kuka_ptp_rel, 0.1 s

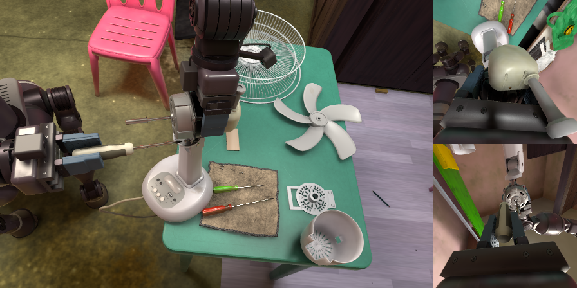R joints 103 7 -111 82 -59 -37 -17, 524 322 1037, 20 98 -5, -98 20 1, 25. L joints 65 102 -72 103 107 -58 91, 531 517 1053, 20 -14 -97, 96 -19 22, 74. Torso joints 247. Camera 788 368 1447, -42 30 -86, 43 90 10

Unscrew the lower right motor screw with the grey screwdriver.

R: PTP_REL {A1 -2.97, A2 0.91, A3 3.59, A4 0.05, A5 -1.36, A6 3.12, A7 9.44}
R: GRIP(0.0)
L: PTP_REL {A1 0.10, A2 0.12, A3 0.08, A4 0.08, A5 0.04, A6 -0.08, A7 0.02}
L: GRIP(65.0)
SET_torso({t1 -0.8})
